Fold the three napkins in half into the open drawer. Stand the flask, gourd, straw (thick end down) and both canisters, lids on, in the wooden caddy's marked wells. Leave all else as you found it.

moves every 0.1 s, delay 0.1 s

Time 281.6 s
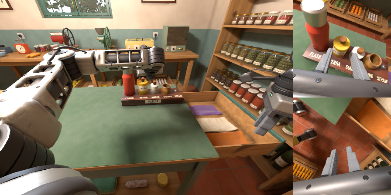C534 R583566307502600498559500581022e604507239 L496559390482563575597500524042e435527336 E535534

R500500500500500500540 L501500498500500500540
R500500500500500500540 L502497488501502500540
R500500500500500500540 L504493478503504500540
R500500500500500500540 L504492474503505501531
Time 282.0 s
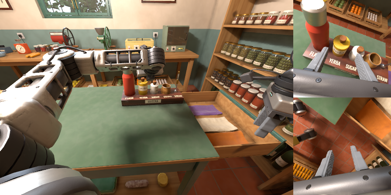C534 R583566307502600498559500581055e604507239 L497559388483563576597500523079e435527336 E535534

R500500500500500500540 L504492474502505501500e495493498
R500500500500500500517 L504492474502505500500
L503492474502505500500
R500500500 L503494477502505501500
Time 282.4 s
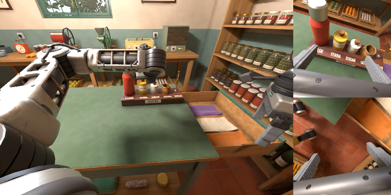C534 R583566307502600498559500581110e604507239 L498555377488559580599499515110e433525335 E535534

L503495482501504501500
L503496486501503501500
L502497490
L501498495500501500500
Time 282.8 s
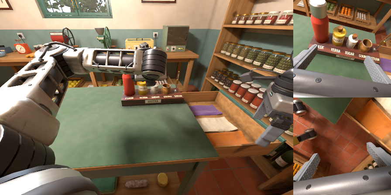C534 R583566307502600498559500581110e604507239 L500553368493557582600500509110e432524335 E535534

hold
hold
hold
hold
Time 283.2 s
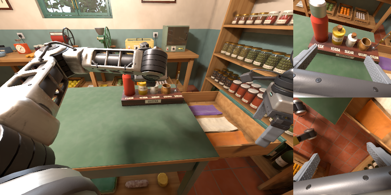C534 R583566307502600498559500581110e604507239 L500553367493557582600500508110e433524335 E535534

hold
hold
hold
hold
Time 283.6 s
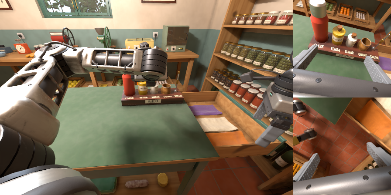C534 R583566307502600498559500581110e604507239 L500553367493557582600500508110e433524335 E535534

hold
hold
hold
hold
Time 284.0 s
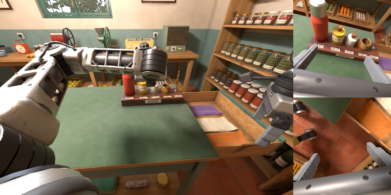C534 R583566307502600498559500581110e604507239 L500553367493557582600500508110e433524335 E535534

done
